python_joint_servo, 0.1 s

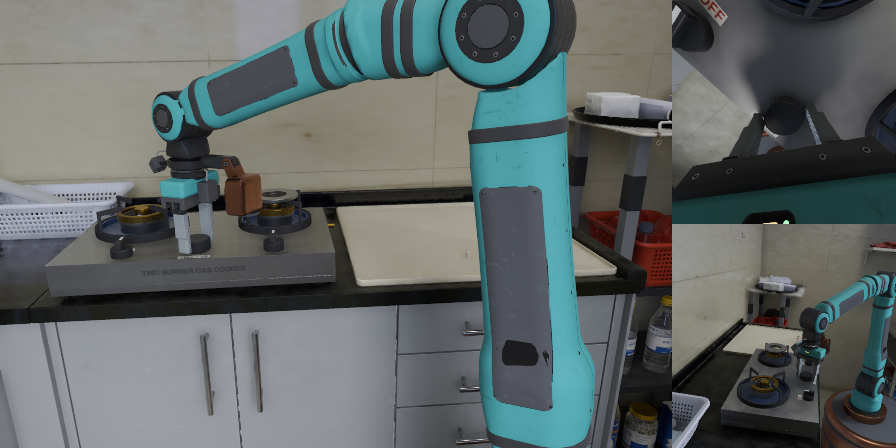R joints -50 3 104 0 73 166, 462 469 89, 0 0 -100, 90 -44 0, 58. Camera -461 302 402, 95 -9 -30, -10 -99 -2
arm.servo_j([-0.865, 0.051, 1.815, -0.003, 1.268, 2.895])
arm.gripper.move(0.058)

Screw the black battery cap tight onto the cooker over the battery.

arm.servo_j([-0.864, 0.052, 1.813, -0.001, 1.271, 2.607])
arm.gripper.move(0.060)
